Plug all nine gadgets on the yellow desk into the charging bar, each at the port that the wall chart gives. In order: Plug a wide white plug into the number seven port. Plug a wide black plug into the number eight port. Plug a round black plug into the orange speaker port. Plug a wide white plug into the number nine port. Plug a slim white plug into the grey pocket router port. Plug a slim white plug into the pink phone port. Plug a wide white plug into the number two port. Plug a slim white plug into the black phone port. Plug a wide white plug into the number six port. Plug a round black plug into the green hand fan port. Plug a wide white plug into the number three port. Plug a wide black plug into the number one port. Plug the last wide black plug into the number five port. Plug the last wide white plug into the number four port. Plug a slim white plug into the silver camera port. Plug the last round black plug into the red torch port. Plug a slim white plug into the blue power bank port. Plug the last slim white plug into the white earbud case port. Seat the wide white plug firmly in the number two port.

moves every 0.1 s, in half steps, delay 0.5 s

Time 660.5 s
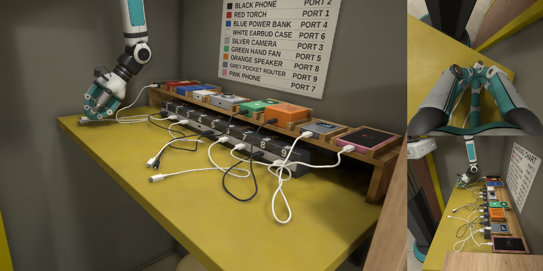C520 R413566468446576465468520593008t500488647i508497644m507510646r495510645l490496645e435420464

R557438498492526515500t500505498i498501499m496495497r502496498l504502498
R551444496494528515500t500508496i494502496m494492494r504493495l508503495
R539458492496532514500l508503495
R527472489497534510500
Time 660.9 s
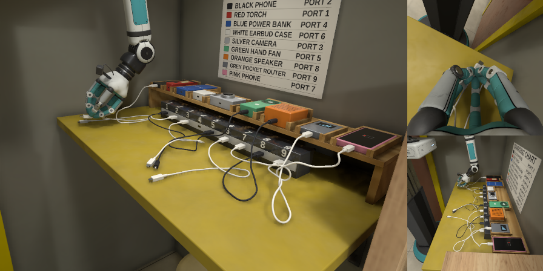C520 R417562468441574467473520594007t500488647i508497645m507509647r495510646l490496646e441417461

R518482486497534508500
R514486485499536506500
R512488483501538506500
R514488483501536506500
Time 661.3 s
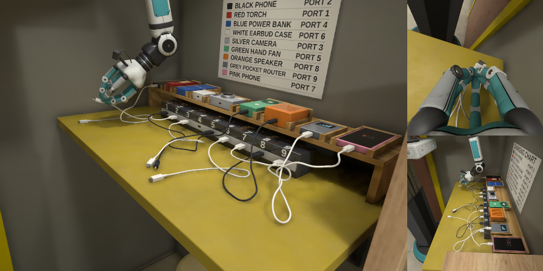C520 R428549468428565478491523597007t500489647i508498645m507509646r495510646l490496646e452412452

R514488483501536506500
R512488485501536506500
R512488485501536506500
R512488485501536506500
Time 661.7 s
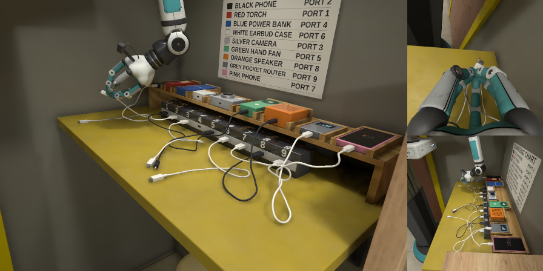C520 R432545466421561498516524596007t500489647i508498644m507509646r495510646l490496646e460410444

R512488485501538506500
R512488485504536504500
R510488485504536504500
R510488485504536504500
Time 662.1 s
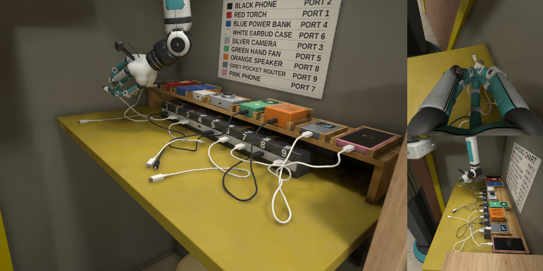C520 R435543464421557521541525588007t500489647i508498644m507509646r495510646l490496646e466408435

R510488485504536504500
R510488485506538505500
R510488485506538505500
R510490485506536505500
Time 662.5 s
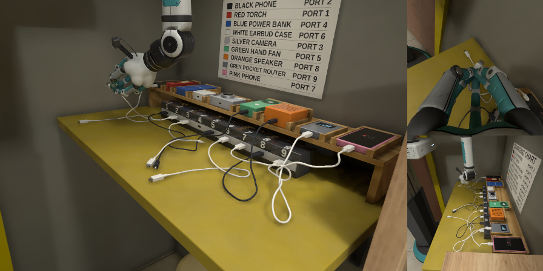C520 R438540462428554543563526573007t500489647i508498644m507509646r495510646l490496646e472406426

R510490485504536502500
R512490485504536502500
R520494482504536502500
R527502479502538500500
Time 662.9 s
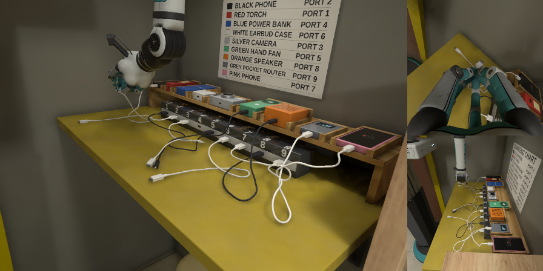C520 R441538460441549564580526553007t500489647i508498644m507509646r495510646l490496646e476405417

R533506476498538500500
R537508474496536500500
R539508474496536500500
R537510474496538500500
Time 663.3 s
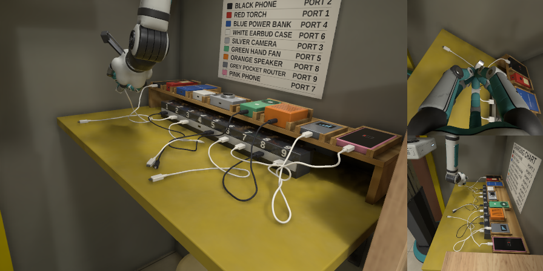C520 R444536457460546579591527530007t500489647i508498644m507509646r495510646l490496646e479406409

R537510474496538500500
R539508474498536500500
R539508474498536500500
R539510474496538500500
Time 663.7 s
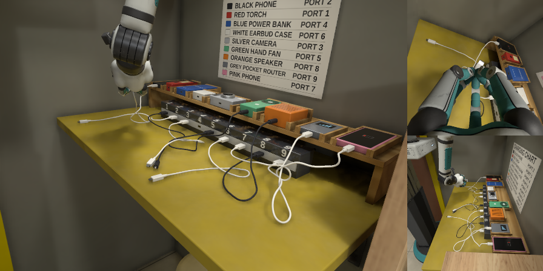C520 R453538453484547587596527503007t500489647i508498644m507509646r495510646l490496646e482408401

R539510476496538500500
R537510476496538500500
R534514482494536501500
R533520490492534503500
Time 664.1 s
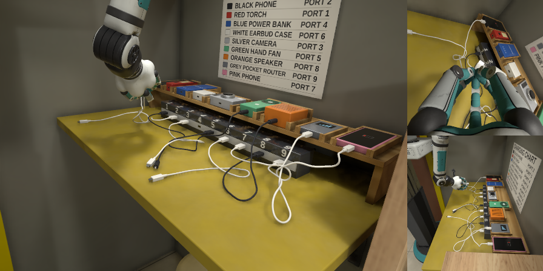C520 R463540447508549587593527475007t500489647i508498644m507509646r495510646l490496646e483411395

R528528499487534507500
R525536509485532510500
R522542515483530512500
R522544517481530512500
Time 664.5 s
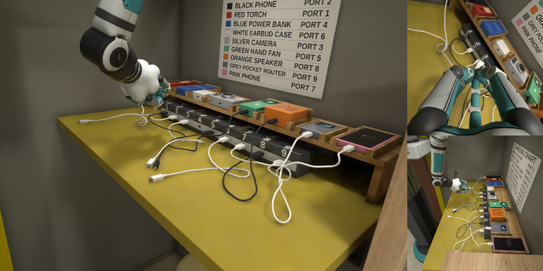C520 R472543442532552579582527449007t500489647i508498644m507509646r494510646l490496646e484414397

R526544521479528512500
R531542528477524511500
R536538534477518509500
R536532536479512508500
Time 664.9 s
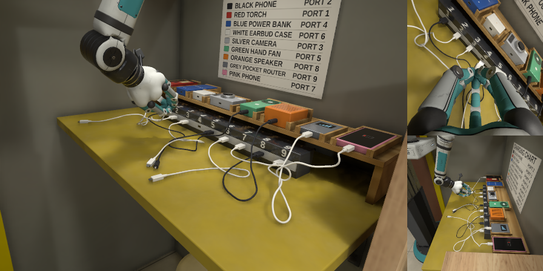C520 R480551442546562564565525429007t500489647i508498644m507509646r494510646l490496646e480415414

R527518527487506505500
R516506516494502501500
R507502505
hold
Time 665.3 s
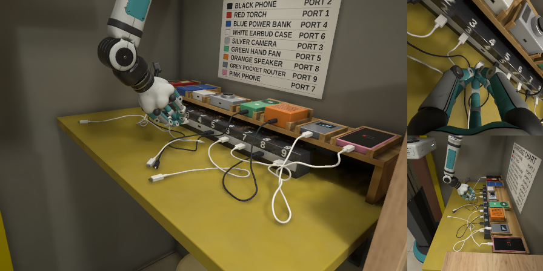C520 R486561446551575543548517414007t500489647i508498644m507509646r494510646l490496646e471415431

R500498498
hold
hold
R500500498500500502500
